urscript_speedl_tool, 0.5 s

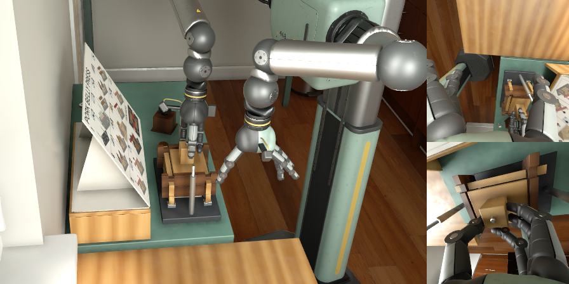R -6 933 1388, -3 99 -16, -3 16 99, 35, tips 0 -28 145, 23 22 145, 0 25 146, -23 -8 140. L 142 855 1163, 0 100 0, -99 0 -17, 126, tips 0 76 145, 23 -102 129, 0 -74 147, -23 -102 129. Base. Camera 1078, 3 55 84, 100 -6 0

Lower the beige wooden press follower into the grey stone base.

speedl(in_tool([-0.002, 0.004, 0.023, 0.00, 0.00, 0.00]), a=5) # right
rq_move(216) # right
set_thumb([0.000, 0.000, 0.000]) # right
set_index([0.000, 0.000, 0.000]) # right
set_middle([0.000, 0.000, 0.000]) # right
set_ring([0.000, 0.000, 0.000]) # right
speedl(in_tool([0.000, 0.000, 0.000, 0.00, 0.00, 0.00]), a=5) # left
rq_move(0) # left
set_thumb([0.000, 0.000, 0.000]) # left
set_index([0.000, 0.000, 0.000]) # left
set_middle([0.000, 0.000, 0.000]) # left
set_ring([0.000, 0.000, 0.000]) # left
set_base([0.000, 0.000, 0.000])
